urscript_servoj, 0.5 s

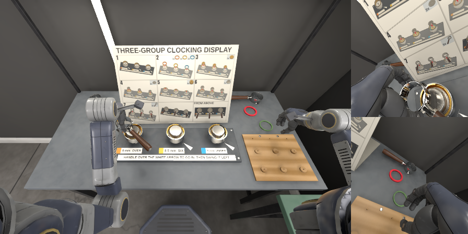R joints 93 56 -79 97 52 -66 7, 454 -461 121, -1 0 -100, 98 -17 -1, 26, tips 15 26 125, 24 68 126, 6 67 126, -10 40 66, -21 39 60. L joints -8 18 9 112 -14 -96 11, 476 228 127, -5 2 -100, -95 -30 4, 60, tips 17 -9 125, 24 -84 126, 6 -83 125, -10 -43 56, -22 -42 51. Torso joints 663. Base. Head 0 53. Camera 107 -2 658, 60 0 -80, 0 -100 0
servoj([1.6191, 0.9702, -1.3821, 1.6880, 0.9001, -1.1573, 0.1253]) # right
rq_move(186) # right
set_thumb([0.015, 0.026, 0.125]) # right
set_index([0.024, 0.068, 0.126]) # right
set_middle([0.006, 0.067, 0.126]) # right
set_ring([-0.010, 0.040, 0.066]) # right
set_little([-0.021, 0.039, 0.060]) # right
servoj([-0.1470, 0.3119, 0.1512, 1.9498, -0.2381, -1.6721, 0.1910]) # left
rq_move(96) # left
set_thumb([0.017, -0.009, 0.125]) # left
set_index([0.024, -0.084, 0.126]) # left
set_middle([0.006, -0.083, 0.125]) # left
set_ring([-0.010, -0.043, 0.056]) # left
set_little([-0.022, -0.042, 0.051]) # left
set_torso([0.663])
set_base([0.000, 0.000, 0.0000])
set_head([0.0002, 0.9252])

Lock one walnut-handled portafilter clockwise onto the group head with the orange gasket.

servoj([1.6200, 0.9696, -1.3823, 1.6885, 0.9003, -1.1571, 0.1249]) # right
rq_move(185) # right
set_thumb([0.016, 0.027, 0.125]) # right
set_ring([-0.010, 0.041, 0.065]) # right
servoj([-0.2330, 0.3011, 0.1022, 1.9217, -0.3339, -1.6811, 0.3726]) # left
rq_move(136) # left
set_thumb([0.019, -0.054, 0.113]) # left
set_index([0.022, -0.060, 0.122]) # left
set_middle([0.007, -0.061, 0.120]) # left
set_ring([-0.010, -0.044, 0.055]) # left
set_little([-0.021, -0.042, 0.051]) # left
set_base([0.000, 0.000, -0.0003])
